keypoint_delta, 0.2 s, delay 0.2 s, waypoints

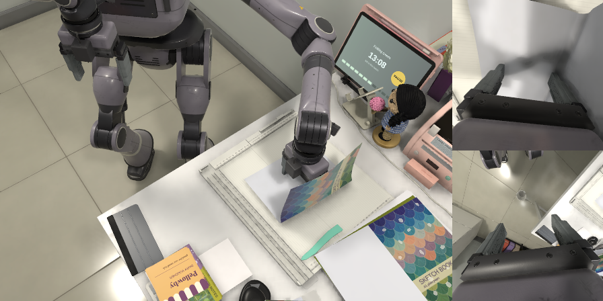R -257 589 591, 0 100 0, 99 0 -14, 94. L 179 826 465, 4 100 -4, 54 -6 -84, 92. Camera 1601, 0 83 56, 100 0 0

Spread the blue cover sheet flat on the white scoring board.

R500500499501501501501501501 L504508493497506507492494515
